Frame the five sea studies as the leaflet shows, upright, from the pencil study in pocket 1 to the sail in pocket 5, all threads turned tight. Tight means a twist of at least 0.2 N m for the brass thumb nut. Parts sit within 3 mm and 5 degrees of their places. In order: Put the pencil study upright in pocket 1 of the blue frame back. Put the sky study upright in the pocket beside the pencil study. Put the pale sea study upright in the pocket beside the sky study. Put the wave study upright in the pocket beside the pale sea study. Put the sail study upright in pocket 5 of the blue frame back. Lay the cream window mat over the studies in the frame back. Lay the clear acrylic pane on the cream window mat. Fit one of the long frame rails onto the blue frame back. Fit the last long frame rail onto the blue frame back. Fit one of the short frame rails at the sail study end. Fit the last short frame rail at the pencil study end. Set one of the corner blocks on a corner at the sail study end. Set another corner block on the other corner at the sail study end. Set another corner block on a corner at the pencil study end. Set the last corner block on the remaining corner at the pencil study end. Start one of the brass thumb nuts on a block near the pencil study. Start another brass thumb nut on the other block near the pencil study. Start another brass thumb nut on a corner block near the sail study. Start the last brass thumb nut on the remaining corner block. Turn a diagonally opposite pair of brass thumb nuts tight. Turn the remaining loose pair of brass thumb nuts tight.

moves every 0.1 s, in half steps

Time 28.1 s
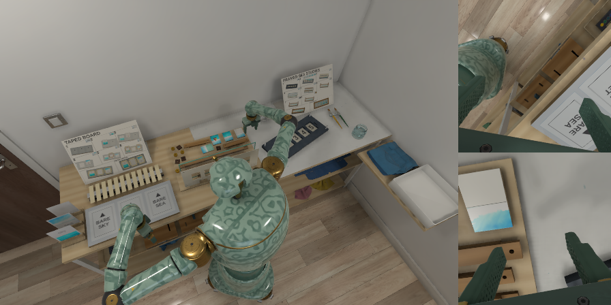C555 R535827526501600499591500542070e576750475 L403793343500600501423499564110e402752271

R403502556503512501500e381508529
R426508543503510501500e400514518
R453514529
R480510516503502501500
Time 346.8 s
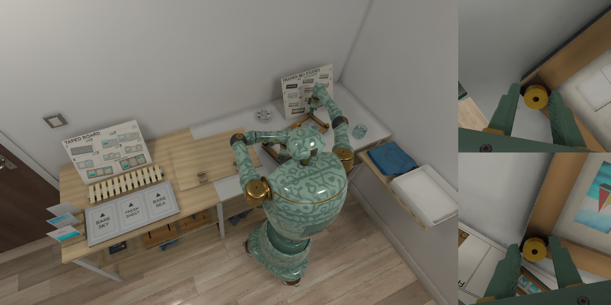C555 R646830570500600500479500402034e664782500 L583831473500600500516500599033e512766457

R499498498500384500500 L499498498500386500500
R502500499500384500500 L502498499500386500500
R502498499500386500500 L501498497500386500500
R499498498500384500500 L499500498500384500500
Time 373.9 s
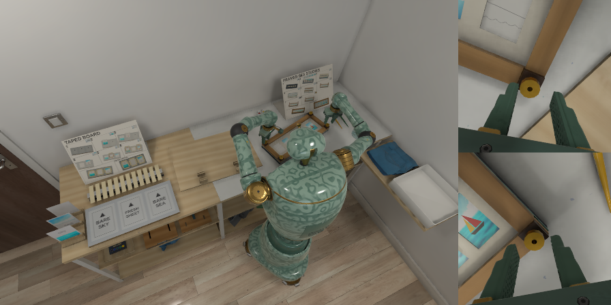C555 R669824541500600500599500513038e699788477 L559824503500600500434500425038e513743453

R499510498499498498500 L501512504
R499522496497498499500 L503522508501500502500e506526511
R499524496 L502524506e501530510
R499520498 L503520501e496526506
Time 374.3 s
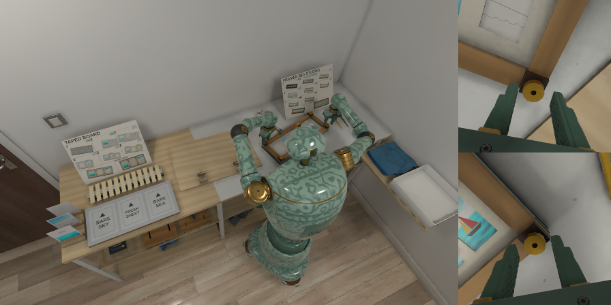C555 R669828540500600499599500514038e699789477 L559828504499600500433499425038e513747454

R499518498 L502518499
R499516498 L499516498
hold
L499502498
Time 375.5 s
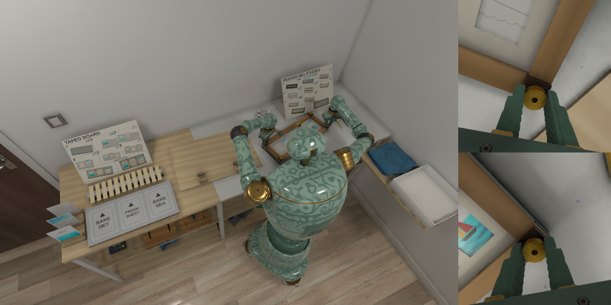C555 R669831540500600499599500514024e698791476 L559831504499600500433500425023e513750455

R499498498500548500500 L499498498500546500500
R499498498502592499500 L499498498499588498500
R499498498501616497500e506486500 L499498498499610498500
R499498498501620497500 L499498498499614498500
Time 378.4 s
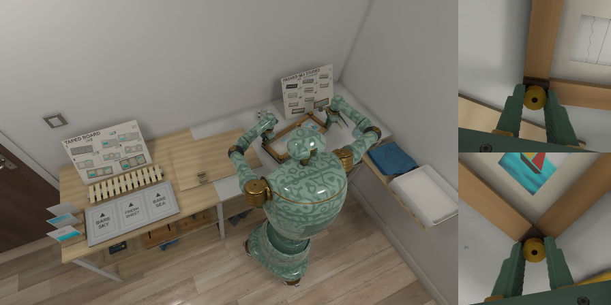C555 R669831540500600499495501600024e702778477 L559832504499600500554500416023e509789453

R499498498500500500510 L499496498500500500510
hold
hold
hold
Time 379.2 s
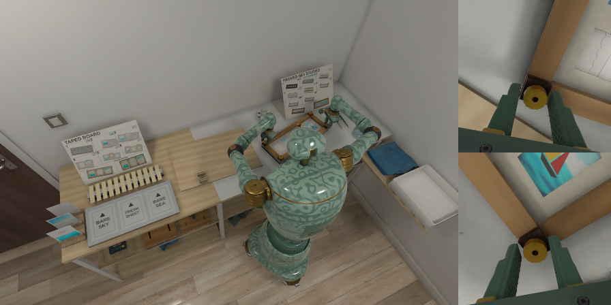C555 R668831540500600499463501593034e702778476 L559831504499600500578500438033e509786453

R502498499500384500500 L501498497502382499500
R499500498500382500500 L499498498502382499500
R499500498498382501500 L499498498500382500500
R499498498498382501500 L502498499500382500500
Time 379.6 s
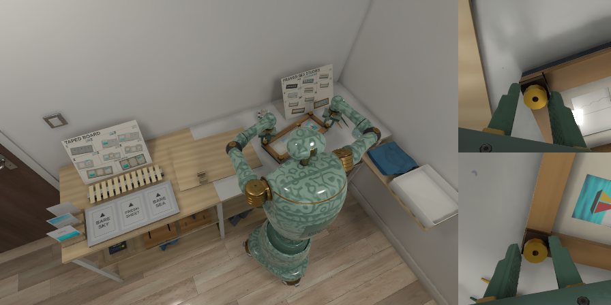C555 R669831540500600499406500533034e702779476 L559831504499600500598501518033e507780454

R500498500500384500500 L502498499502382499500
R500498500500384500500 L499498498502382499500
R499498498498384501500 L499498498500382500500
R499500498498382501500 L499498498500380500500
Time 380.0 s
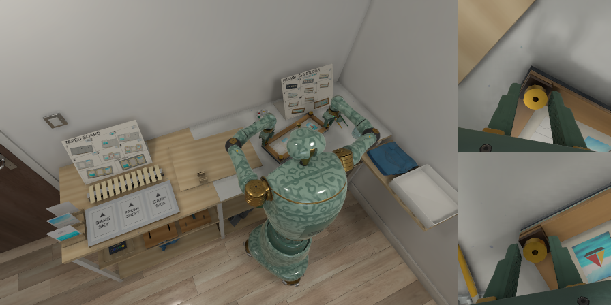C555 R669831540500600499412500452034e702781476 L559831504500600500551500586033e506774455

R500500500501384502500 L502498499500382500500
R499498498501384502500 L501498497500382500500
R499498498500382500500 L501498497500382500500
R499500498500384500500e494516502 L499498498502384499500
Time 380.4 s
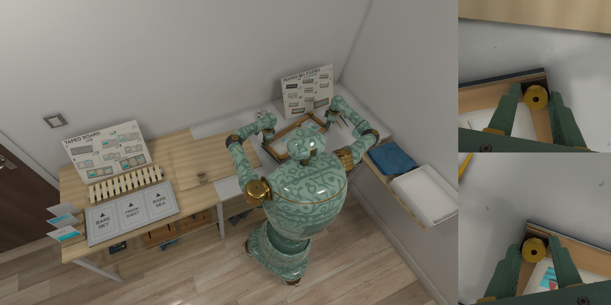C555 R668831540500600499479499402034e702783476 L559831504500600500467500594033e506767455

R500498500500384500500 L500500500502384499500
R500498500498384501500 L499500498500382500500
R502498499500384500500 L501498497500380500500
R501500497500384500500 L499498498500382500500
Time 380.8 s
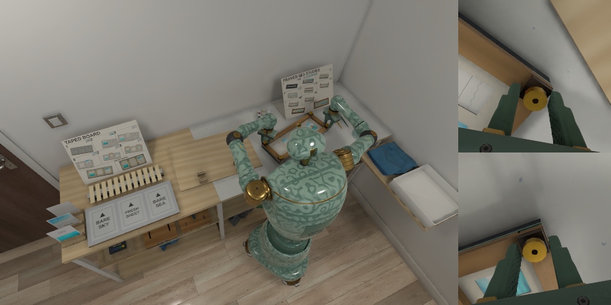C555 R669831540500600499559499419034e701786476 L559831504500600500407500537033e508761455

R499500498500384500500e494520500 L499498498500384500500
R500498500498384501500 L499498498500382500500
R500498500499384503500 L502498499500390500500
R499498498501382502500 L502498499500428500500
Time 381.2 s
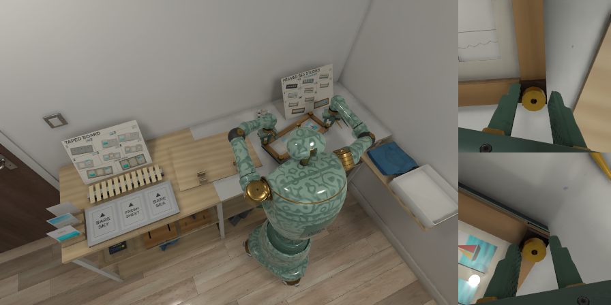C555 R669831540500600499600500490034e699790476 L559831504500600500410500456033e510754455

R499498498500384500500e487526500
R499500498500384500500
R500500500498392501467 L499500498500502500467
R502500499500430500500
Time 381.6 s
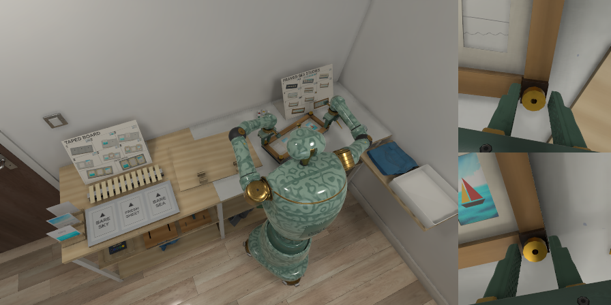C555 R668831540500600499575500567029e697795476 L559831504500600500416500446029e511753455

R500498500500474500500 L499498498500500500500
hold
R499498498500508500500 L499498498500508500500
R499498498500548500500 L500498500500548500500
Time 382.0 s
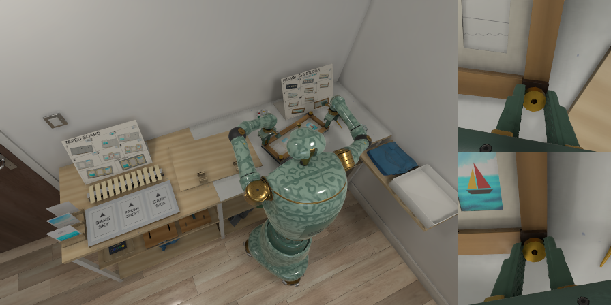C555 R669831540500600499568500574024e696795477 L559831504500600500415500448023e511753455

R499498498500592500500 L500498500500590500500e490524501
R499498498502616499500 L500498500500614500500
R499498498501620497500 L500498500499620498500
R499498498499622498500e506482500 L500498500499620498500
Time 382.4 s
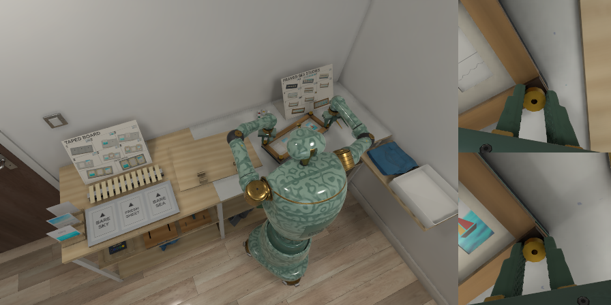C555 R668831540500600499600500508024e699790476 L559831504499600500402499518023e508759455

R499498498499620498500 L503498501499618498500
R501498497501620497500 L503498501499620498500
R501498497501620497500 L504498501499620498500
R499498498499618498500 L504498501499618498500
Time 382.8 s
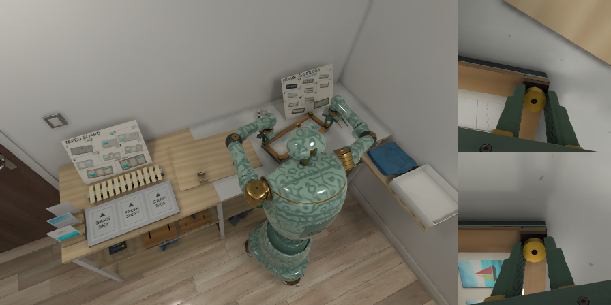C555 R668831540500600500578499437024e700787476 L559832504499600500440500580023e506767455

R499498498500618500500 L504498499499618498500e497526499
R499498498500620500500 L504496499499620498500
R501498497500620500500 L506496498497620499500
R501498497501620497500 L506496498497618499500
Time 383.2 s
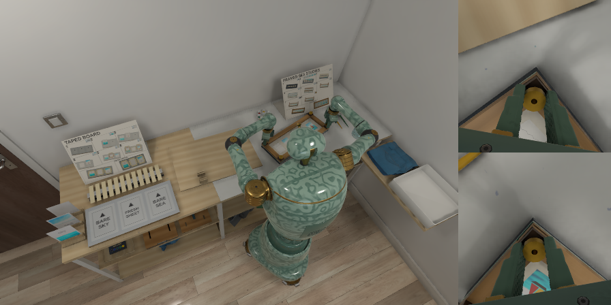C555 R668831540500600499491499400024e701783476 L559832504499600500532500595023e506773455

R501498497501620497500 L505496496497618499500
R501498497502618499500 L503496497497620499500
R501498497502618499500 L503496497497620499500
R501498497499620498500 L503496497499620498500
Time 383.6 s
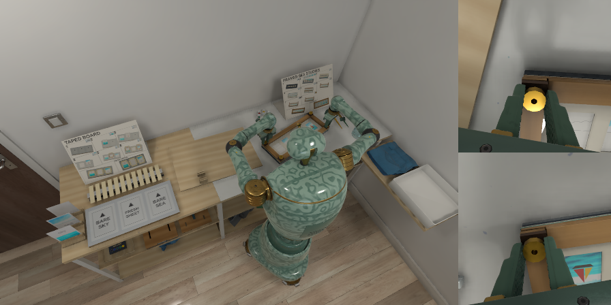C555 R668831540500600499418500442024e702781476 L559832504499600500593501538023e507779454

R501498497499620498500 L501496496500618500500
R501498497501620497500 L501496496498620501500
R501498497501618497500 L499496496498618501500
R501498497501620497500 L499496496498618501500
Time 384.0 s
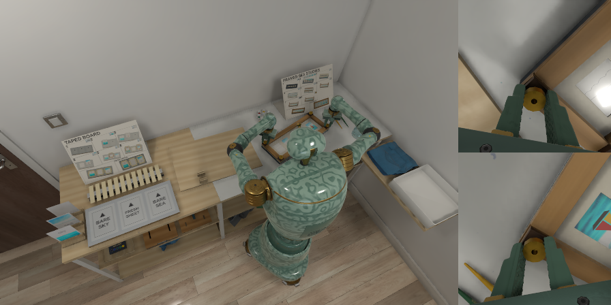C555 R668831540500600499403500525024e702779476 L560832504500600500589500455023e508785453

R501498497501618497500 L497496497498618501500
R501498497501618497500 L497496499498618501500
R501498497499620498500 L496496499498612501500
R501498497499620498500 L496496499500570500500
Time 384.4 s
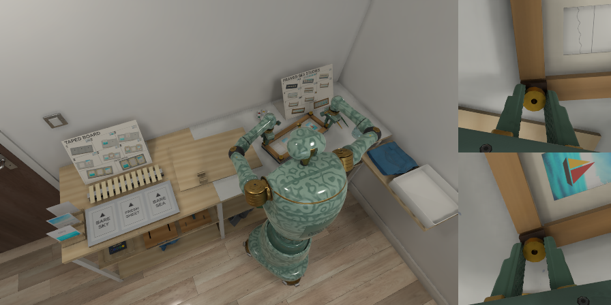C555 R668831540500600499447501585024e702778476 L560832504500600500535500406023e510791452

R501498497499612498500 L496496499501528502500
R501498497499570498500
R501498497500528500500
hold
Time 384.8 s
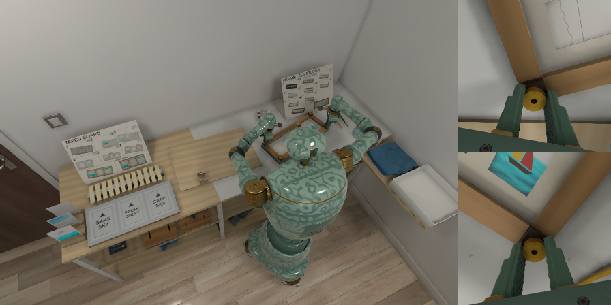C555 R668831540500600499508501600024e703777476 L560832504500600500514500401023e511792452

hold
R499498498499500498510 L494496500501500502510
hold
hold
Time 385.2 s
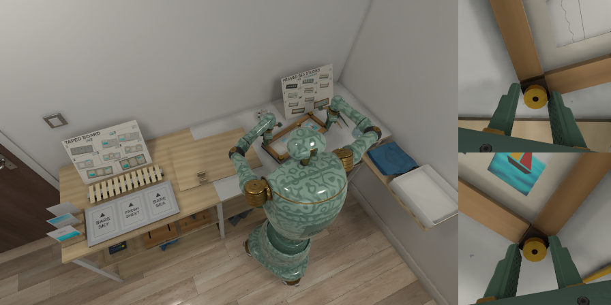C555 R668831540501600499509501600034e702777477 L559831504500600500514500401033e510791452

hold
R500498500501492502500 L502500499500492500500
R500498500501452502500 L501498497500452500500
R501498497500410500500 L499498498500410500500
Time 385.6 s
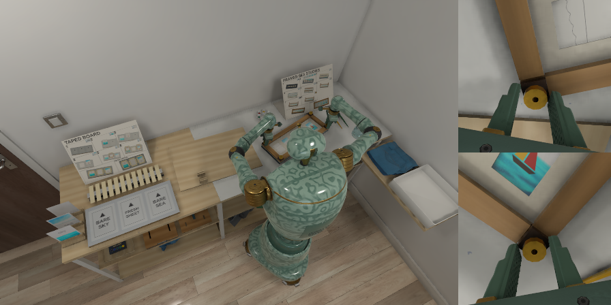C555 R669831540500600499495501600034e702777476 L559831504499600500527500404033e510790452

R499498498500388500500 L499498498502388499500
R500498500500386500500 L500500500502386499500
R500498500498382501500 L502498499502384499500
R499498498498384501500 L499498498500384500500
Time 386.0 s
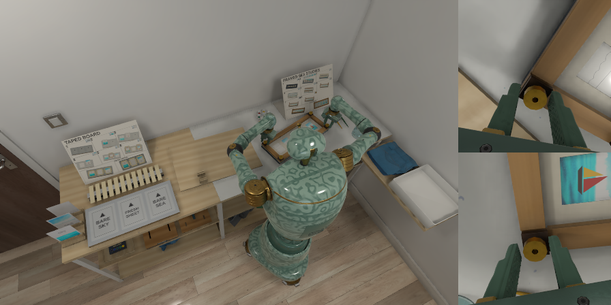C555 R669831540501600499424501565034e702779476 L559831504499600500589501454033e508784453

R499500498499382503500 L499498498500382500500
R499500498501384502500 L499498498500384500500
R500498500500384500500 L501498497502384499500
R500498500500384500500 L501498497502384499500
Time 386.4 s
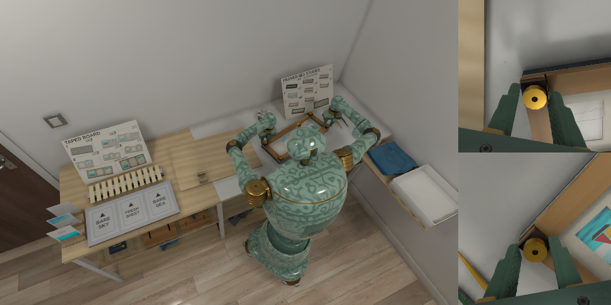C555 R669831540500600500401500486034e702780476 L559831504500600500593500536033e506778454

R499500498498382501500 L500498500500384500500
R501500497498384501500 L500498500500384500500
R500498500500384500500 L501498497500382500500
R500498500500382500500 L501498497500382500500
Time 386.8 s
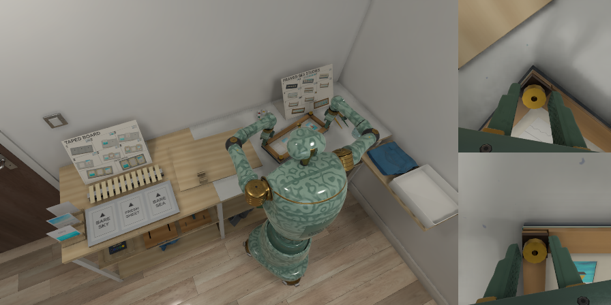C555 R669831540500600499445499417034e702782476 L559831504500600500534500594033e506772455

R499498498500382500500 L499500498500384500500
R501498497499384503500e496520499 L499500498500384500500
R499498498499384503500 L501498497500384500500
R500500500500384500500 L502498499501384502500
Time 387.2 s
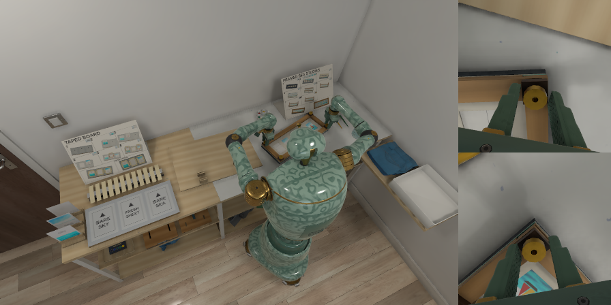C555 R669831540500600499516499401034e701785476 L559831504500600500462500592033e507766455

R500498500500382500500 L499498498501384502500
R499498498500384500500 L499498498500384500500
R499500498500384500500 L499498498502382499500
R500500500501382502500 L500498500501382502500
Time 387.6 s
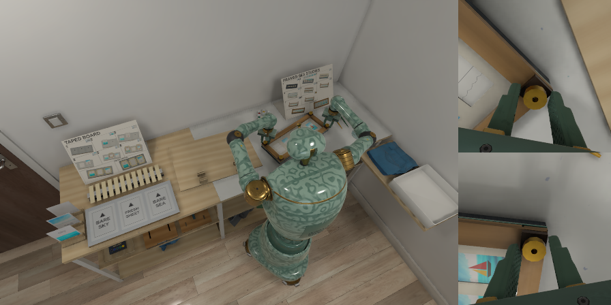C555 R668831540501600499590499455034e700788476 L559831504500600500403500523033e508759455

R502500499499382503500 L501498497500384500500
R502498499500384500500 L501498497500384500500
R499498498500384500500e489524500 L499500498502384499500
R499498498500392500467 L500500500503390501467
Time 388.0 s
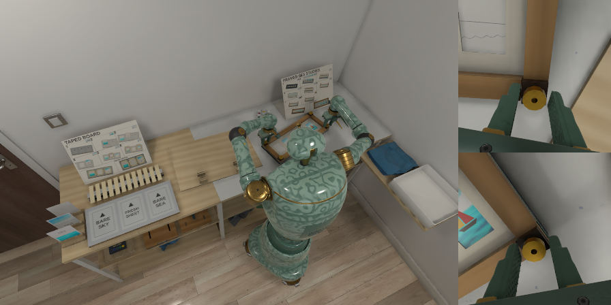C555 R668831540500600499593500538034e698792476 L559831504500600500418500442033e511752455

R499500498500430500500 L499498498500430500500
R500500500500474500500 L499498498500474500500
hold
R500500500500508500500 L499498498500510500500
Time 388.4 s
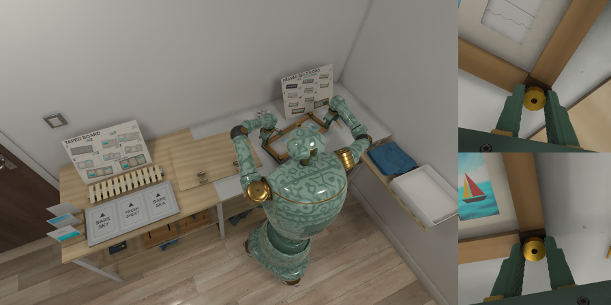C555 R669831540500600499576500565025e697794476 L559831504500600500441500419024e513749455

R500500500500548500500 L499498498500550500500
R500500500500590500500 L499498498500590500500
R500500500502614499500 L500498500498612501500
R502500499501618497500 L500498500498618501500
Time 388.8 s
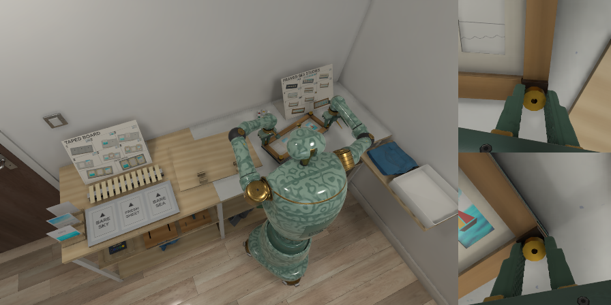C555 R668831540500600499599500517025e699791476 L559831504499600500408500461024e510755455

R502500499501618497500e506486500 L500498500499618498500
R500500500499618498500 L500498500499618498500e487530500
R500500500499616498500 L500498500499616498500
R502500499502616499500 L503496501499616498500
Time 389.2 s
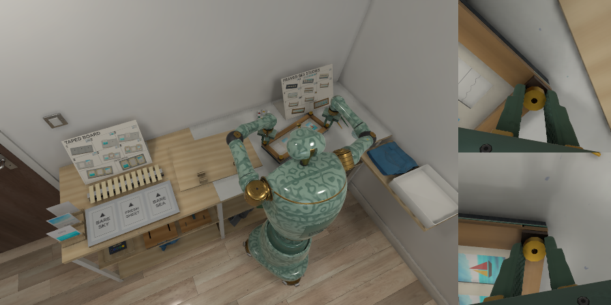C555 R668831540500600499578499437024e700787476 L559832504499600500410499544023e507761455

R502500499501618497500 L503496501497616499500
R502498499499616498500 L503496501498616501500
R502498499500616500500 L502496499499616498500
R502498499502618499500 L504496499499618498500
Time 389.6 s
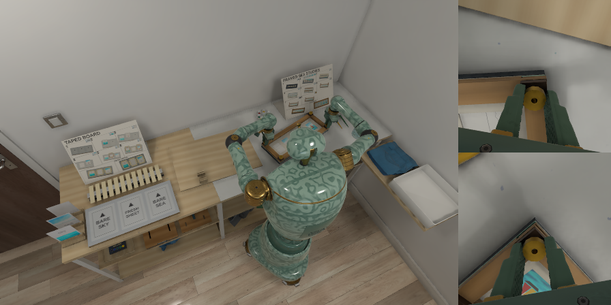C555 R668831540500600499515499401024e701784476 L559832504499600500463500593023e506769455

R502498499501618497500 L504496499499618498500
R501498497499616498500 L504496499499616498500
R501498497502616499500 L504496499499618498500
R501498497502616499500 L504496499500618500500
